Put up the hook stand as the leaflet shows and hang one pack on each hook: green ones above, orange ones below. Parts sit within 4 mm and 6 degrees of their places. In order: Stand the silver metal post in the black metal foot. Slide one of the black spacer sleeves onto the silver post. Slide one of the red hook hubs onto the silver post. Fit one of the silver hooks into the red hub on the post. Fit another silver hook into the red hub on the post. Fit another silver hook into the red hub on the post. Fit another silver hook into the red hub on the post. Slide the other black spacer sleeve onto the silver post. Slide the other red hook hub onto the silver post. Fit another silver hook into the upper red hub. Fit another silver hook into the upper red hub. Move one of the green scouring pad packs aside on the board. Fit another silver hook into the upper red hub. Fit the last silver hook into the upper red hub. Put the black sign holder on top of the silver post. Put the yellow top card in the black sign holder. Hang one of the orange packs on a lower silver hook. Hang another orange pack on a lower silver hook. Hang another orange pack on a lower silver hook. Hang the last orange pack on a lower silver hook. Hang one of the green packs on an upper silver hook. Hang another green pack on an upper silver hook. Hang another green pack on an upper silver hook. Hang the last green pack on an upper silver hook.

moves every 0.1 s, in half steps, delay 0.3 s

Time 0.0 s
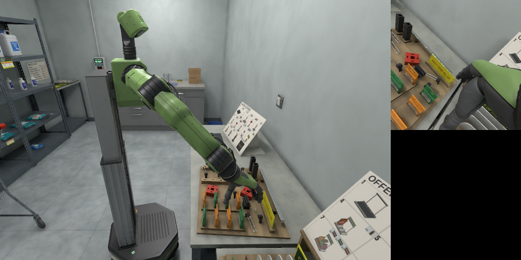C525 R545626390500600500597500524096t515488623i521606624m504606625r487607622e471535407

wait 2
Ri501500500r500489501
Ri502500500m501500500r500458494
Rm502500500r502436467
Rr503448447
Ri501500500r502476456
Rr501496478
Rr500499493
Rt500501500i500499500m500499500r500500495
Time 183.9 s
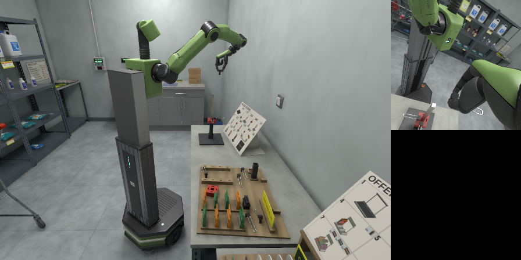C525 R544541611491599492402493518004t515534624i515561625m506544563r490542556e522484566

B501500565
B501500557
B501500547
B501500533
B501500519
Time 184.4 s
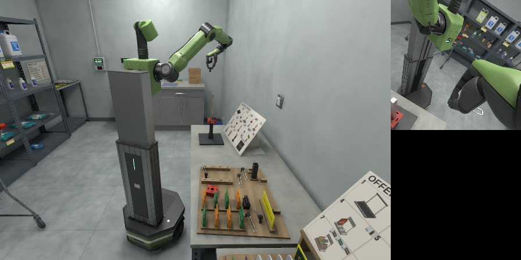C525 R529541643494599490401493492004t515534624i515561625m506544563r490542556e519484594

B500500509
R503500497 B496500513
B490499528
B484499542
B479499551
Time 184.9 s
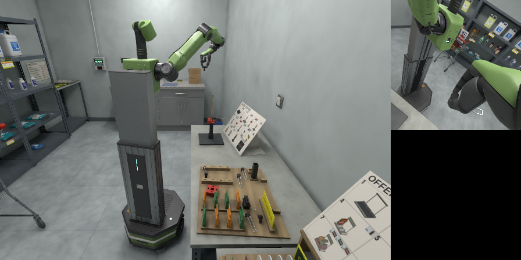C525 R520541656495599489402493481004t515534624i515561625m506544563r490542556e516484605

R493498499 B476499558
R497498497 B475499563
Rt503513496m500501500r500501499 B476499563
B477499559
B480499552
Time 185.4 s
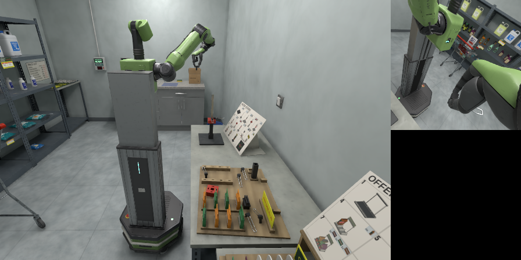C525 R501541664497599488407493463004t515534624i515561625m506544563r490542556e507484614

B485499540
B491500527
B496500512
R505500504 B499500498
R503500503 B501500484
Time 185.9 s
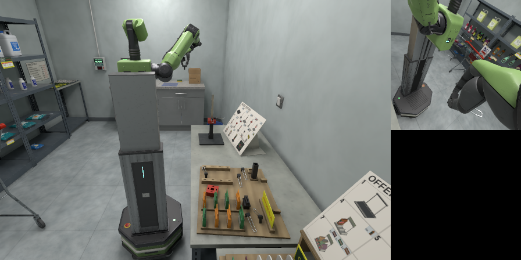C525 R478541669500599488417493444005t516533624i515561625m507545563r490543555e494484621

B501500470
R503500497500502500500 B500500458
B500500447
Rt500514496 B500500437
B500500430
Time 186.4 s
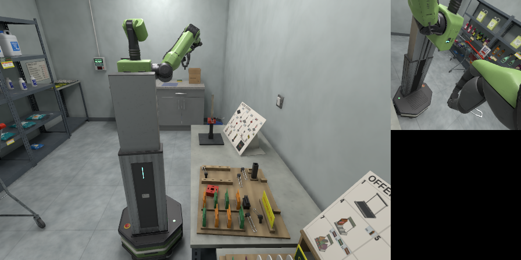C525 R482541666499599488416493447005t516533624i515561625m507545563r490543555e496484618

B500500426
R500498497 B500500425
B499500426
R498498499500500500500 B499500430
B499500436
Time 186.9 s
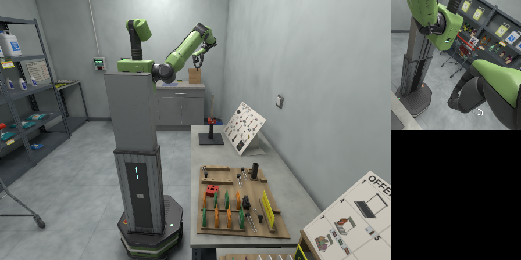C525 R509541647496599489405493469005t515534624i515561625m507545563r490543555e511484596

B499500446
R497500503 B499500457
B500500469
R497500503 B500500483
R496500505
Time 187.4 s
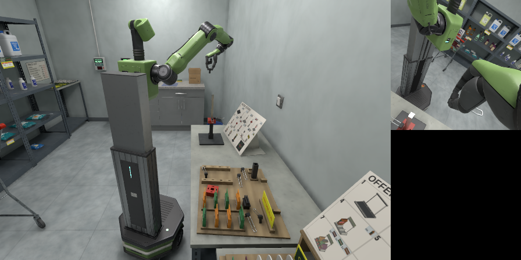C525 R530541620493599490400492494005t515534624i515561625m507545563r490543555e520484570

hold
R497500503
hold
hold
R500500500500500500500
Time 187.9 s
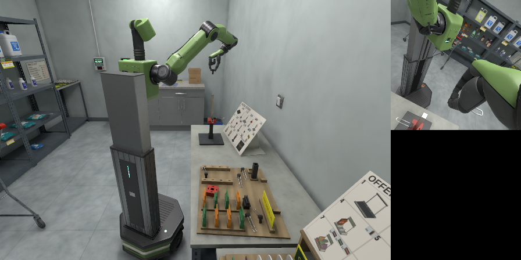C525 R534541613493599490400493500005t515534624i515561625m507545563r490543555e520484564

B492500506
B478500517
B468499523
B469500520
B482500510
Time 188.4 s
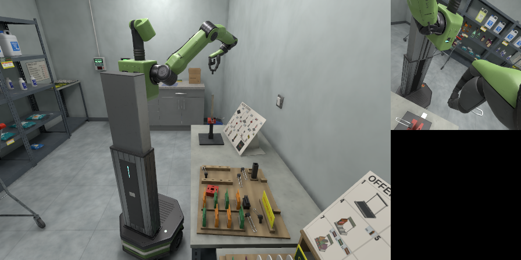C525 R533541614493599490400493499005t515534624i515561625m507545563r490543555e520484564

hold
hold
hold
hold
hold
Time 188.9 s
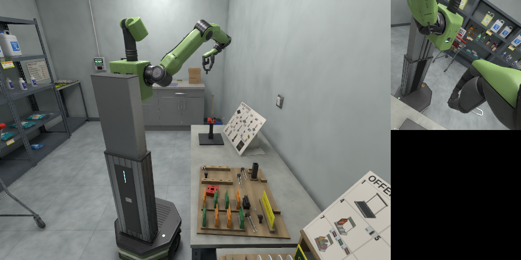C525 R523540607494599491400493493005t515534624i515561625m507545563r490543555e514484559

hold
hold
hold
hold
hold
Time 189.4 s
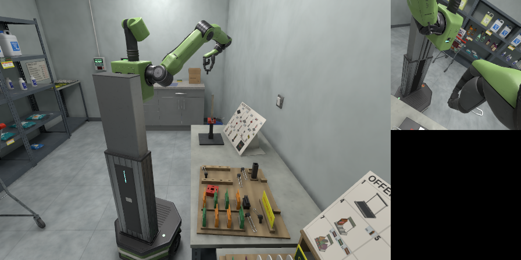C525 R524541609494599490400493493005t515534624i515561625m507545563r490543555e514484560

R495504496e500506500
R497520497e500522500
R502538501e500536500
R503548503e502544501
R502546501e501544498
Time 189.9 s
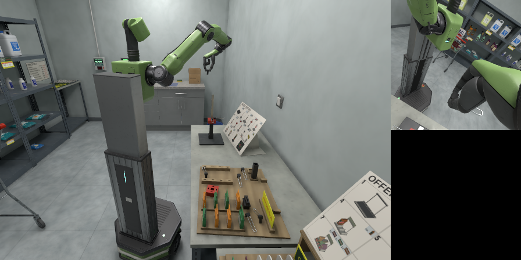C525 R524542610494599490401493493005t515534624i515561625m507545563r490543555e514485560

R498536499e498540499
R497520497e498526499
R498504499
hold
hold
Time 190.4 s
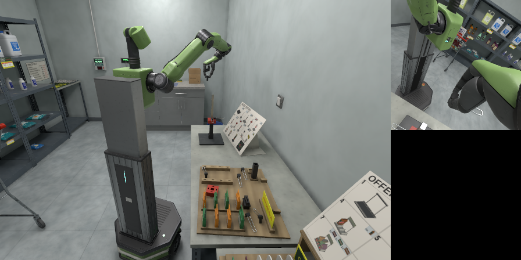C525 R524553610493599490401493493005t515534624i515561625m507545563r490543555e515496560

hold
R499504502
R504524508
R510550516500502500500
R516576524
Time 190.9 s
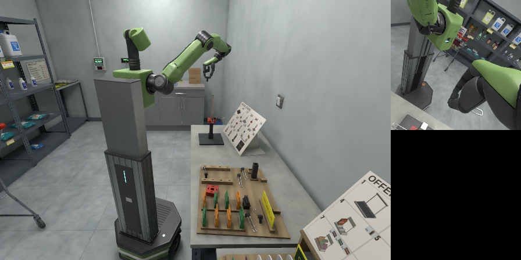C525 R524553610494599490401493493005t515534624i515561625m507545563r490543555e514497560

R519592524502502501500
R519600521501504498500
R517600517
R515602510503502497500
R513604506503502497500
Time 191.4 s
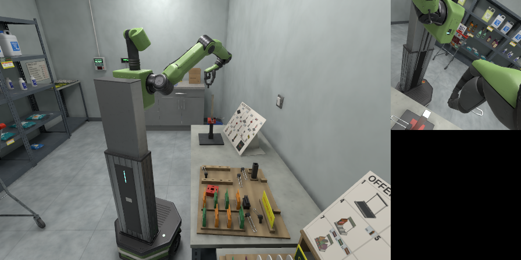C525 R527569614493599490400492494005t515534624i515561625m507545563r490543555e518503566

R513606500500502497500
R512604495498502496500
R512604489498502496500
R510602482500502494500
R507582482
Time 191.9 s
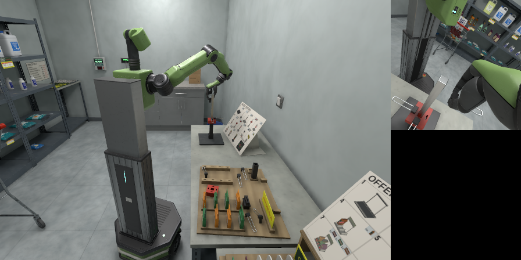C525 R532597616495599490400494497005t515534624i515561625m507545563r490543555e523516574

R505554488500500497500
R502526494
hold
hold
hold
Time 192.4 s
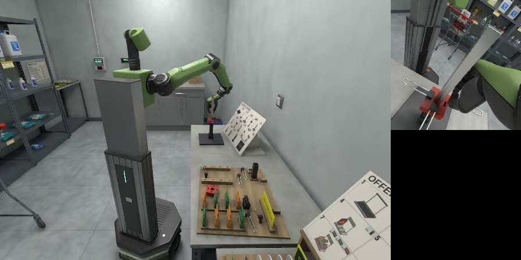C525 R534621611498599489400498498005t515534624i515561625m507545563r490543555e527528578

R500504500
R500508500498500499500
R500508500
hold
R499500502
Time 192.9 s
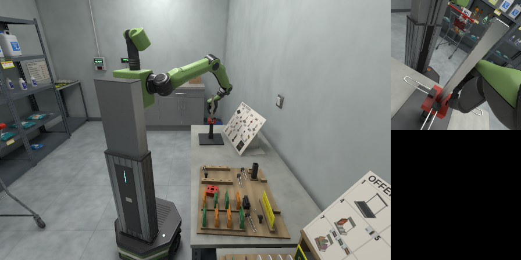C525 R535622611498599489400498498005t515534624i515561625m507545563r490543555e527528578

hold
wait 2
R500506500e499506502
R500514500e499514502
R500514500500500500500e499516502
hold
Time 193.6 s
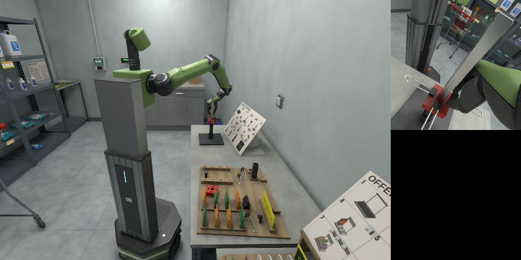C525 R534623611499599489400499498005t515534624i515561625m507545563r490543555e527529578

R499500502
hold
hold
hold
hold
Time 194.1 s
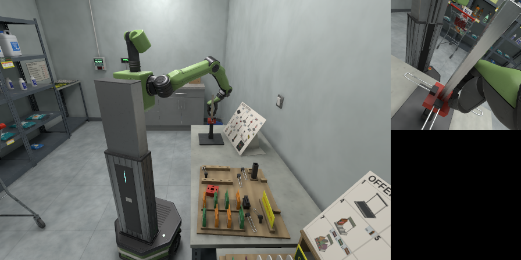C525 R535625612499599489400499498005t515534624i515561625m507545563r490543555e527531578

R500502500
R500510500e500510500
R500518500e500520500
R500518500e500520500
hold
R500502500
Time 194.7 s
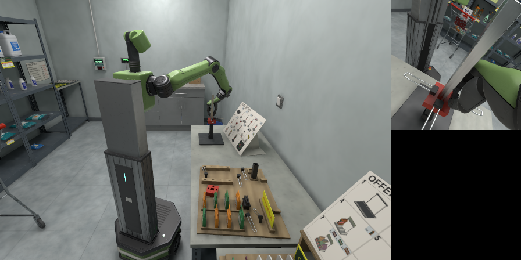C525 R534626612499599489400499498005t515534624i515561625m507545563r490543555e527532578

hold
hold
Rt500513496
Rt500506498i501494498
Rt500499500i500501500
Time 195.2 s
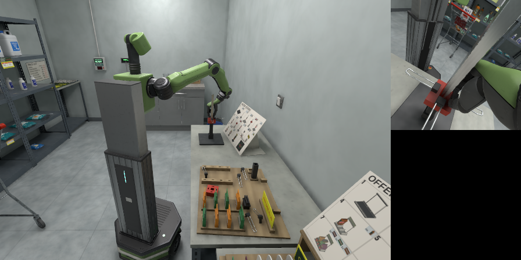C525 R535628611499599489400499498005t515534624i515561625m507545563r490543555e527534578

Rt500498500i500502500
Rt501497500i500503500
Rt501496500i500503500
Rt500492500i500507500m500499503r500499503
Ri500505500m500498504r500497506
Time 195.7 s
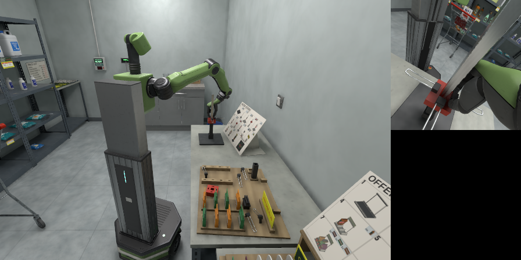C525 R535628611499599489400499498007t515532624i515563625m507545563r490543555e527534578

Rm500498507r500498507
Rm500499507r500498506
Rm500500506r500500505
Rm500501504
Rm500500502r500500502
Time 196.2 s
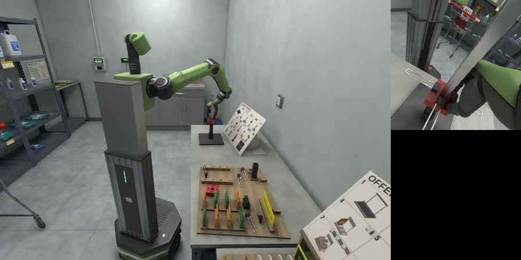C525 R535628611499599489400499498018t515524624i515570625m507543567r490541561e527534578

R497494500m500501502
R496484502500500503500
R492474504
R489464504499500504500
R489458504499502504500
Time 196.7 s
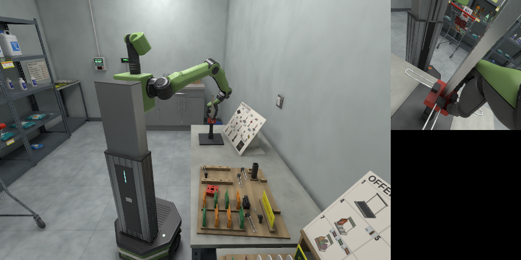C525 R534628612499599489400498498018t515523624i515570625m507543573r490540566e527534578

R486454504499502504500
R487460503499500504500
R490470502
R494484500499500502500
R497494500
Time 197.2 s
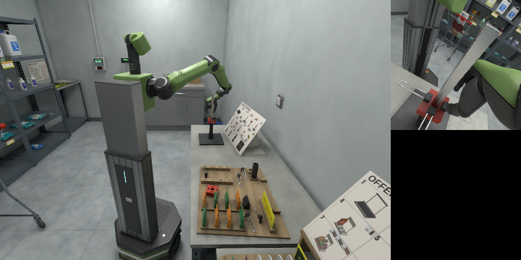C525 R532618613495599488400495499019t515523624i515570625m507544574r490540566e526529576

hold
hold
R500496500t500499500i500501500
R502476507503502500500
R506452515505502497500
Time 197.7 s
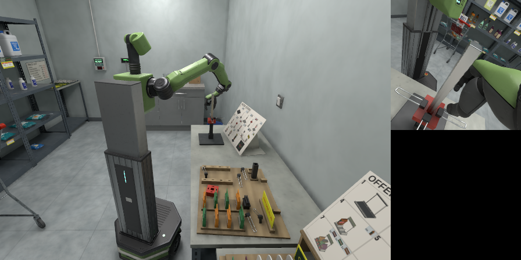C525 R530614613494599488400494498019t515523624i515570625m507544574r490540566e525526575

R509428521507502495500
R508410522508504494500
R505402519509504495500
R503402513509504495500
R504402508509504495500
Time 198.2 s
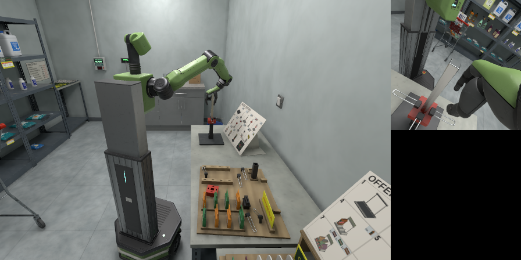C525 R532602617496600492400496500020t515523624i515571625m507544574r490540566e524522573

R503402503509504495500
R498400499507504495500
R495398493507504495500
R493400486509504495500
R493402481509504495500
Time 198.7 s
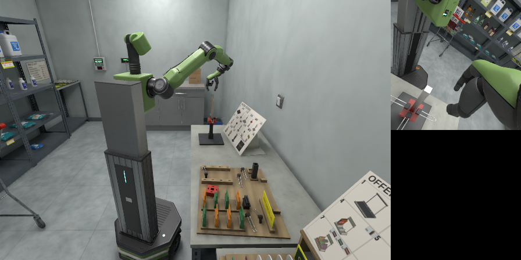C525 R533575620501600501400501504020t515523624i515571625m507544574r490540566e519510566

R491404477509504495500
R488410474508504496500
R488428477505504497500
R493450484504504498500
R498476490
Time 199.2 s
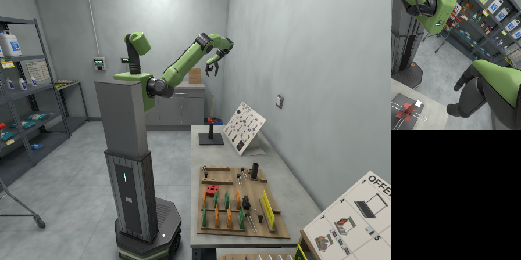C525 R531548616506599509400505508020t515523624i515571625m507544574r490540566e514500555

R500494497500500500500
R502500501
hold
B499500499
B493500493
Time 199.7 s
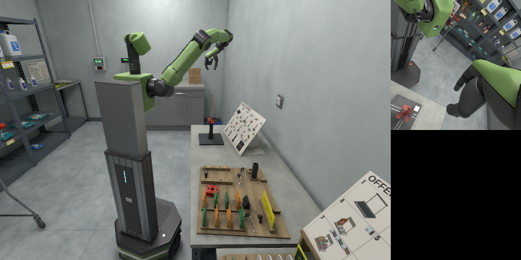C525 R530539613508599511401507510020t515523624i515571625m507544574r490540566e511496550

B483500481
B470501468
B459502456
R496494483 B449502446
B443503439
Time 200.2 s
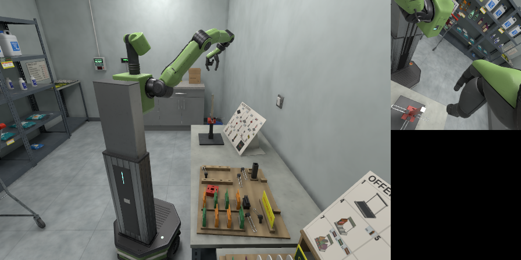C525 R532540605508599510401507514020t515523624i515571625m507544574r490540566e510496544

R496498499 B438503433
B436504430
B436504430
B440504433
B445503440
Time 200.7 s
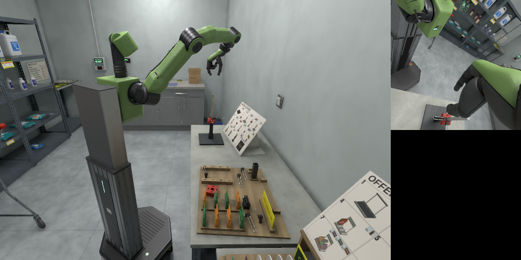C525 R530539547510599509407506536020t515523624i515571625m507544574r490540566e497496498

B453502449
B463502459
B475501471
B487501486
R507504511 B496500500
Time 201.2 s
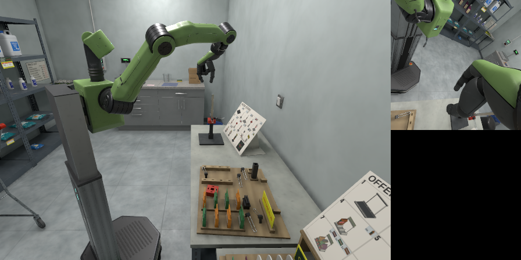C525 R515539492512599507417506556020t515523624i515571625m507544574r490540566e471496450

B501500510
B501500521
B500500531
B500500542
B500500552
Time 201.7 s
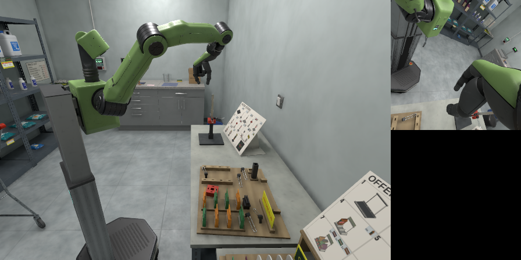C525 R512539489512599506418507557020t515523624i515571625m507544574r490540566e464496442

B500500562
R500502506 B500500568
B500500573
B500500576
R497498500 B500500579
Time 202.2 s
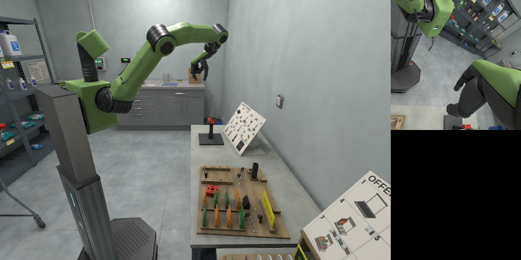C525 R508539515511599508409507541020t515523624i515571625m507544574r490540566e469496459

B500500580
B500500579
B500501575
B500501570
B499501564
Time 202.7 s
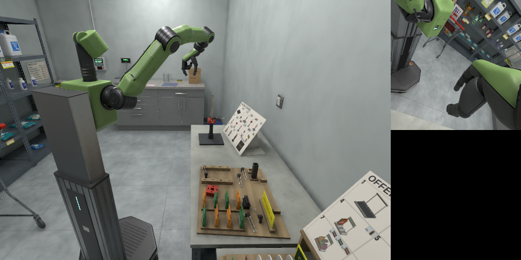C525 R493539553508599511401507513020t515523624i515571625m507544574r490540566e472496488

B499501557
B500501548
B500501538
R501500498 B500501527
B500501516
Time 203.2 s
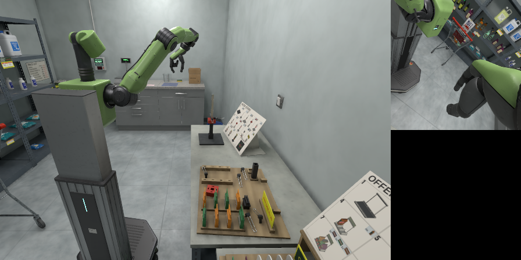C525 R472539581505599513401507488020t515523624i515571625m507544574r490540566e467496514

R503498497
hold
hold
hold
hold
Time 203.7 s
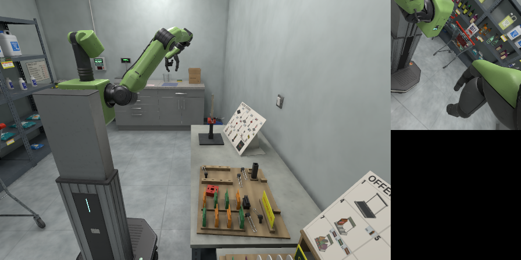C525 R464539588504599513402507481020t515523624i515571625m507544574r490540566e464496522

R499498502 B500500500
R500486500e500488500
R500470500e500470500
R498456499e500458500
R497450500e497454500
R497452500e497454500
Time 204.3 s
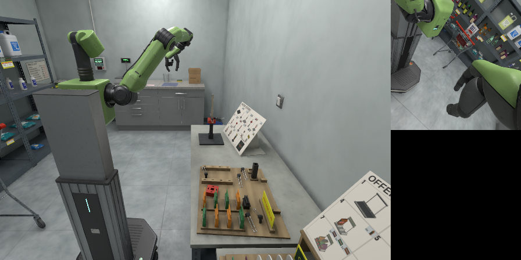C525 R465538588504599513402507481020t515523624i515571625m507544574r490540566e464495522

R499460502e502456501
R499476502e502472501
hold
hold
hold
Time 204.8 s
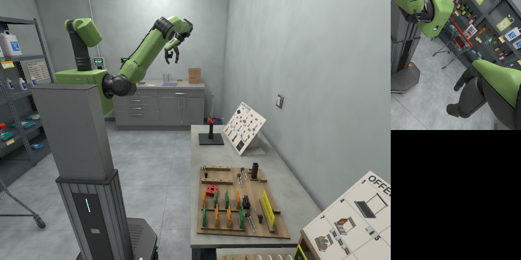C525 R465526587504599513402507481020t515523624i515571625m507544574r490540566e464483522

hold
R500488506508504499500
R500478513518508497500
R498466514524512496500
R497458516529514496500
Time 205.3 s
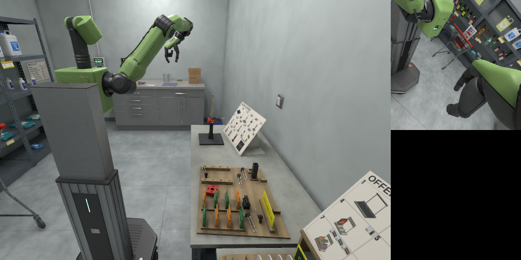C525 R465525588504599513402507481020t515523624i515571625m507544574r490540566e464482522

R497452519532516496500
R497450519534516497500
R497446516533516499500
R497444513533516499500
R498440509534516500500
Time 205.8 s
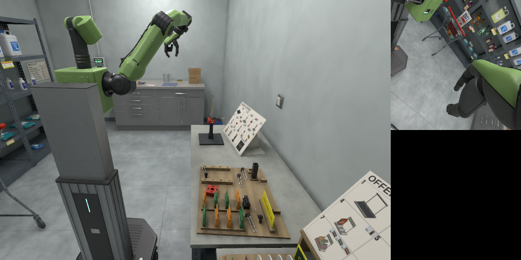C525 R465515593510593534401512495020t515523624i515571625m507544574r490540566e463479514

R498438506534514500500
R499436502533514501500
R498434499533514501500
R500432497534514503500
R500430494534514503500
